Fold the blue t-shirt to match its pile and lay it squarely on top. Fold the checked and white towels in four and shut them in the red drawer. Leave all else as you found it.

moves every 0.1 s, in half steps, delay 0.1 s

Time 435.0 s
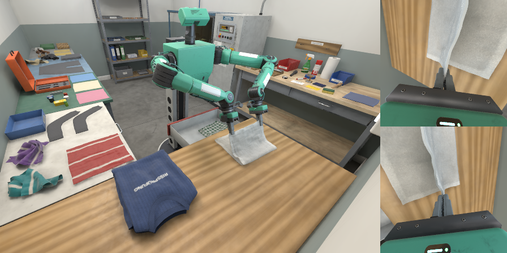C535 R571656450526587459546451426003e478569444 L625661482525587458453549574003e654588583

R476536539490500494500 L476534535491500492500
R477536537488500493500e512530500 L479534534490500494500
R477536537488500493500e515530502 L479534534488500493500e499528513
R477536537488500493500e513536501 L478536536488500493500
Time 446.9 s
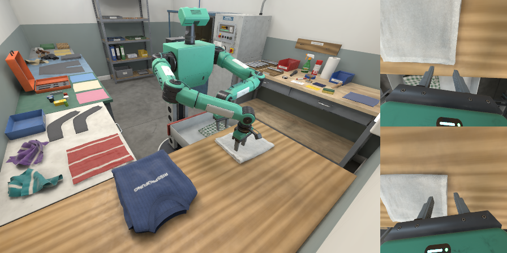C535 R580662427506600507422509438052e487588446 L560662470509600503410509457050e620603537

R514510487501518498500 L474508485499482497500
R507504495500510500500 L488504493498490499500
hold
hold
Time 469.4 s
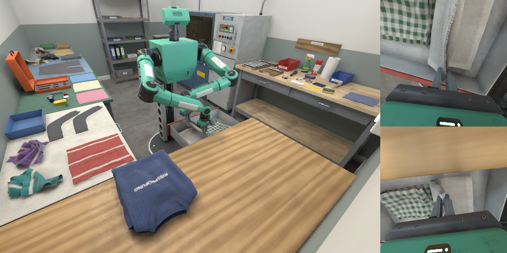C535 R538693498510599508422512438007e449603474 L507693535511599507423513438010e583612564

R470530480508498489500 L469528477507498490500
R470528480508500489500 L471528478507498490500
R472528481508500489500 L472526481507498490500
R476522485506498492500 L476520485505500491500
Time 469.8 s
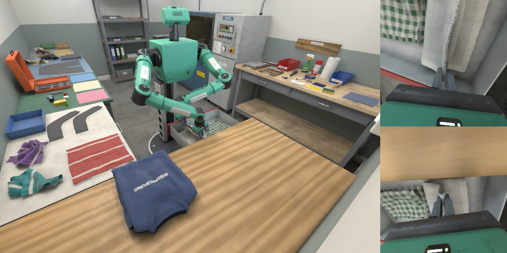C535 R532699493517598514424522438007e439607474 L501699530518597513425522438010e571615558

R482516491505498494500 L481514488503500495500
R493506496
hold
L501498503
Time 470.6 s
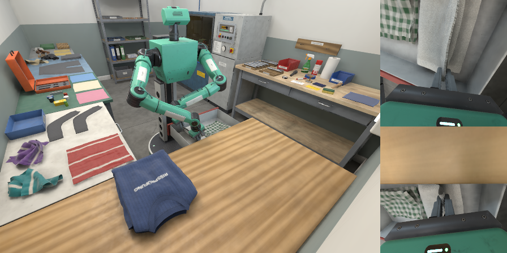C535 R528703490522596518426528439007e433610474 L497703527522596516426527438010e563618556

hold
L502500501
hold
hold
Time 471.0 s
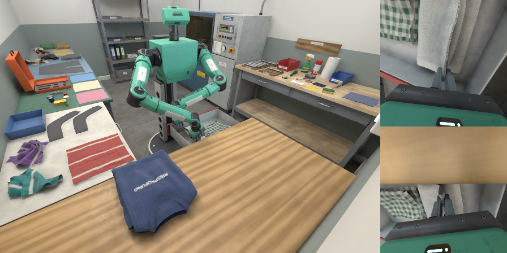C535 R528703490522596518426528439007e433610474 L497703527522596516426527438010e563618556

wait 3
R499504502 L499502502501500498500
R497508501501500498500 L497508501502500496500
R494516499502500496500 L494514499504500497500
R493518496502500496500 L492518498504500497500
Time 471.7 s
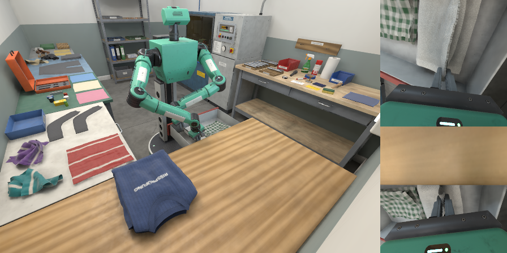C535 R528705490522596518426529439007e433610474 L497705527523596517426529439010e562618556

R492516498504500497500 L493518501502500496500
R496510500 L496512500
R499506502 L497504501
L499500502500500500500
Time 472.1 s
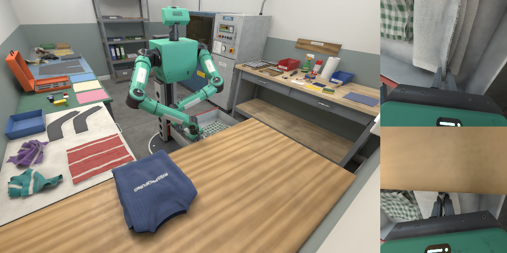C535 R526708489524595520426531440007e431613475 L496708526525595518427531439010e558621555

R501498503
hold
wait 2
R501498503500500500512 L501498503500500500510
L501498503500500500508
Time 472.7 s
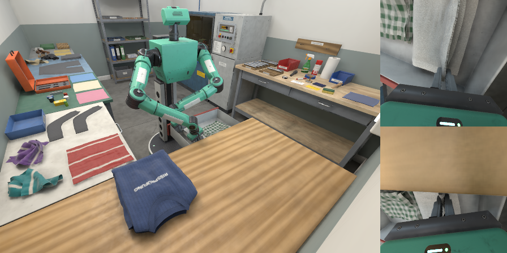C535 R526708489524595520426531440007e431613475 L496708526525595518427531439010e558621555

hold
hold
R499496502500500500508 L499498502500500500508
R499494502 L499496502
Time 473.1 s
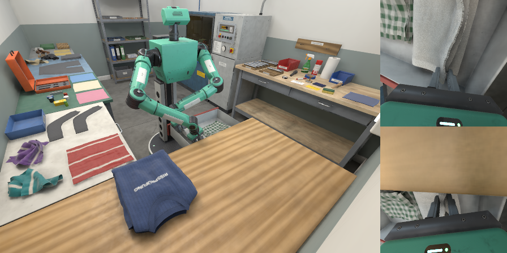C535 R527708489524595520426531440019e431613475 L496708526525595519427531439019e558621555

R499492502498500499503 L499492502500500500503
R498484499 L498484499
R496476498 L496476498
R495470497 L493470496e497480492
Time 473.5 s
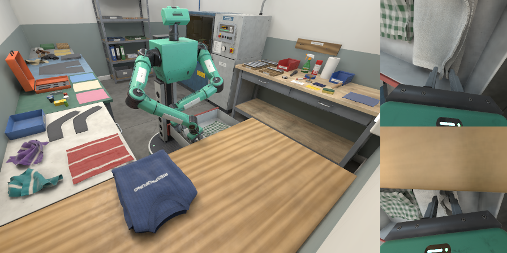C535 R526707489524595519427531439030e430612474 L495707526525595519427531439030e558620555

R492468498500500500503 L493466496500500500503
R489458494499500502500 L488456496495502504500
R487448495497500505500 L487444495493502510500
R487442495495500506500e491462491 L488436494491502513500
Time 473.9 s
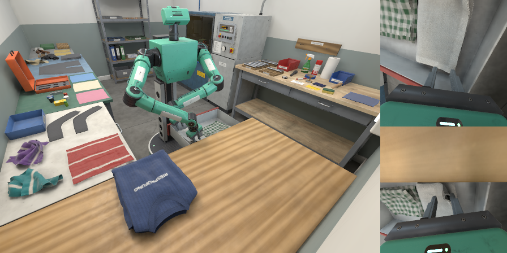C535 R524700487524595519426531439033e427608473 L493700525524595518426530439033e558616554

R487442495495500506500e491460491 L492438498490502515500
R485442494495502506500 L506450510489502512500
R483440493494502508500 L523464525491502509500
R479442493494502508500 L538478536494502508500e560484523
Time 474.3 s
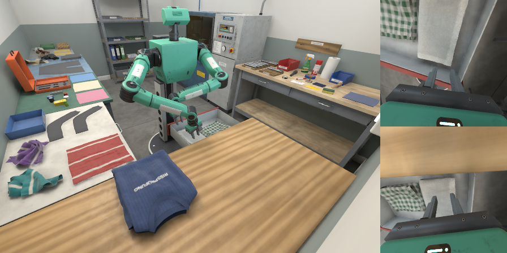C535 R522689486520597516425525439033e425600472 L492688524515598510423518439033e566611554

R475446491495502506503 L544486541495502506500e563484526
R471452487496502507500 L547488543495502504500
R466456482496502507500 L545488544497504505500
R466456482497502505500 L546488542496502507500
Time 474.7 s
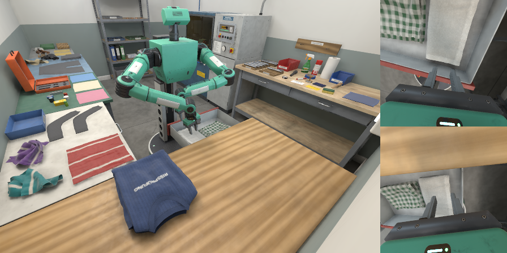C535 R516678483515598511423519439036e420593471 L500684532511599505421512439033e578608560

R465456481495504504500 L547486543495502506500
R465454484495502506500 L547486543495502504500
R465456484496502507503 L545488544495502504500
R464456483497502505500 L545488544495502506500e557482546
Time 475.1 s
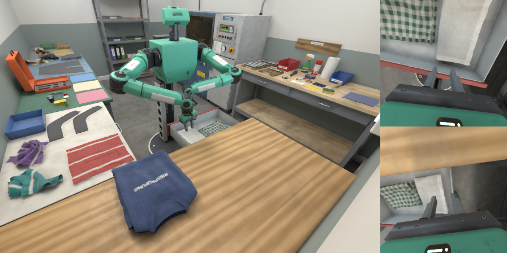C535 R509669479512599508421514440036e413588471 L510681541507600502420506441033e591606568

R465458481495504504500 L546488542495502506500e555482549
R471464487495502504500 L538490536
R481474492498502504500 L526492527498502504500
R490486497 L515496515
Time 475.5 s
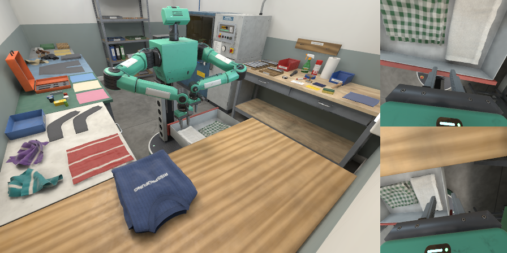C535 R502660476509599505420510441039e407583472 L519679549503600498419501441033e602603578

R496494500
R499498502499500502500
L499498502
hold
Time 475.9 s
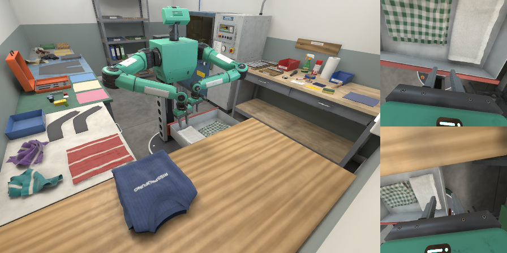C535 R500659475508600505419509442039e406583473 L521679550502600498419500442033e605603580

hold
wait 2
R504498502
hold
hold
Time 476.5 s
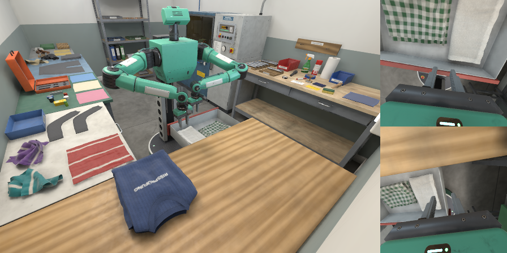C535 R501659475507600505419509442039e406583473 L521679550502600498419500442033e604603580

hold
L495496513496500498500
L491494527496500495500
L486490544492500494500
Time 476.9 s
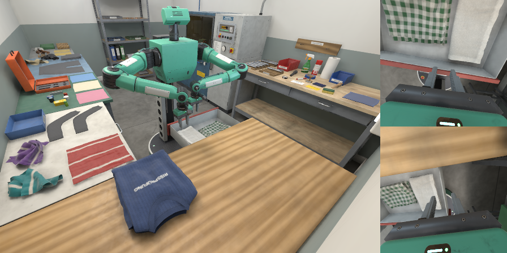C535 R501659475507600505419509442039e406583473 L520679552503600496418500442033e604603580

L483488554490500493503
L480488560488500494500
L478488559490500493500e482510482
Re504496500 L478488559490500493500e476508476
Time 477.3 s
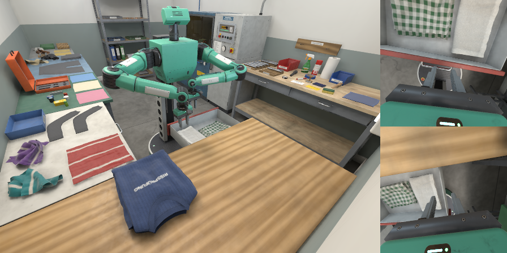C535 R501659475507600505419509442039e406583473 L516676562507599489419500442036e602605578

L479492557490500493500
L478504559496500498500
L479522557507500504503
L478534554513498509500
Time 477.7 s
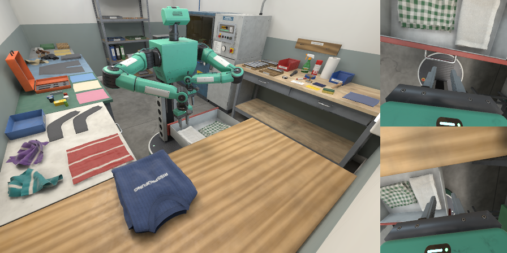C535 R501659475507600505419509442039e406582473 L511676574510598485419500442038e597609574

L478542550517500511500
L479546548518500514500e507536526
L479548543515500510500
L482552534508500506500
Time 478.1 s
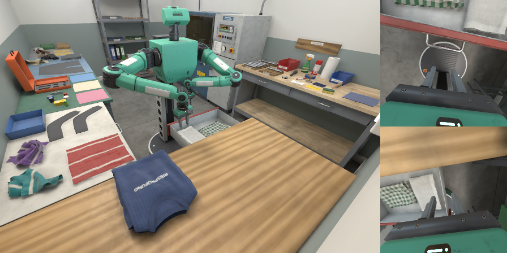C535 R501659475507600505419509442039e407582472 L507685583502600497419500442039e597618578

L486556527
L489558521
L489558517e488532510
L496548507
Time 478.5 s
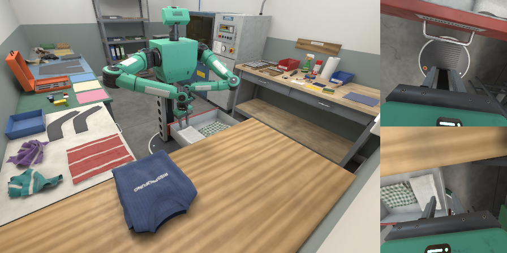C535 R501659475507600505419509442039e406582473 L504697588501600500419500442039e594627581

L504532497
L505516496
L503504499
hold
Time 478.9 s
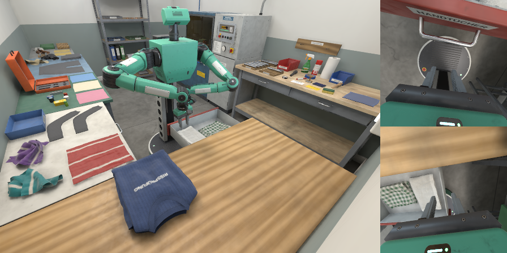C535 R501659475507600505419509442039e406582472 L504704588501600499419500442039e594630583

hold
L504506497496500498500
L509514491492500494500
L513524484485500490500
L516530479480500487500
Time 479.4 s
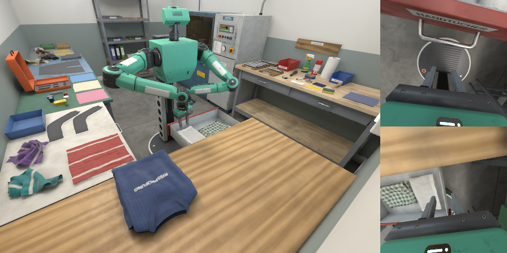C535 R501659475507600505419509442039e407582473 L505705587503600497419500442039e593630583

L517532477478500486500e488526510
L518532478479500484500e491536522
L521528473479500484500e493532521
L523524469478500486500e496526521
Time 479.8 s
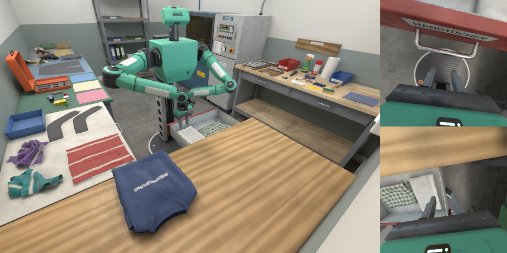C535 R501659475507600505419509442039e407582473 L509711582512598483419500442039e591636585

L520518474481500488500e499522520
L516512483487500491500e501518521
L509504491e501510512
hold
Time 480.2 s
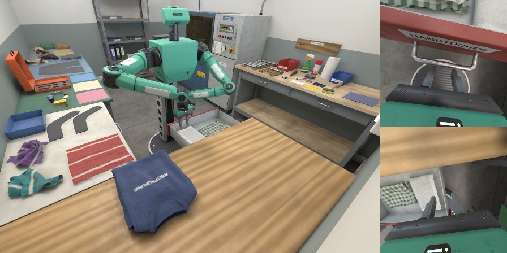C535 R501659475507600505419509442039e407582473 L513716576521593471419500442039e590641589

hold
hold
L504500497498500499500
L505500494
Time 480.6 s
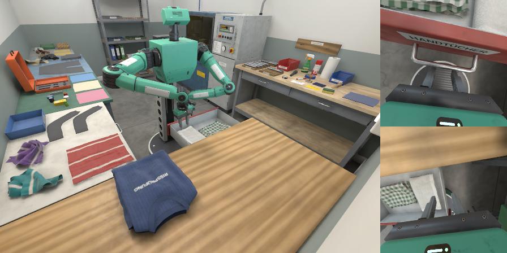C535 R501659475507600505419509442039e406582473 L513716576521593470419500442039e590641589

L507500490
L507500490
L512500486
L518500478
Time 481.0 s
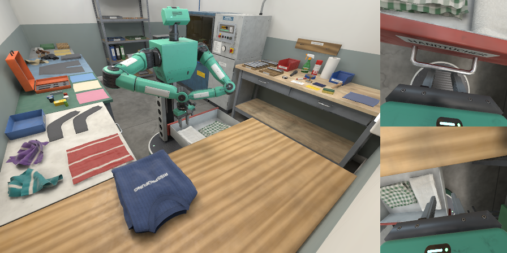C535 R501659475507600505419509442039e406582473 L514716575521593470419500442039e591641589

L524500467
L528500463e515474492
L531498458e516470490
L537498451e519470494
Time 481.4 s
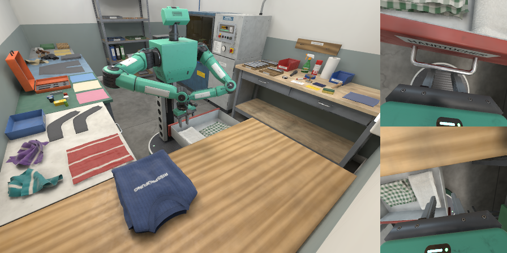C535 R501659475507600505419509442039e407582473 L516716571521593471419500442039e593638589

L539498448e520470497
L539498446e520470497
L541498447e518470496
L541498447e518470496
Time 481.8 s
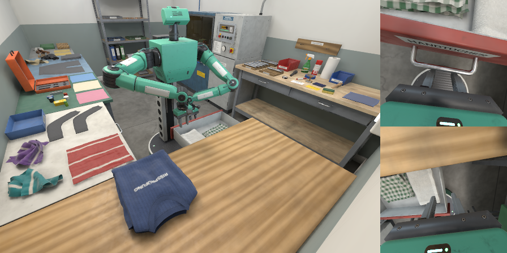C535 R501659475507600505419509442039e407582472 L522716563521593471419500442039e596633588

L542498445e515472497
L542496445e515472497
L542496445e513474496
L541496447e514476498
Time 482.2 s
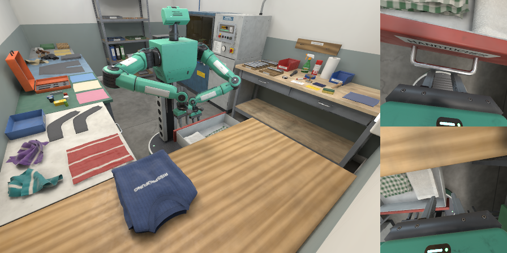C535 R501659475507600505419509442039e407582472 L528716554521593471419500442039e599628587

L541496447e511476497
L541496447e509476496
L542496445e509478496
L542496445e507480495
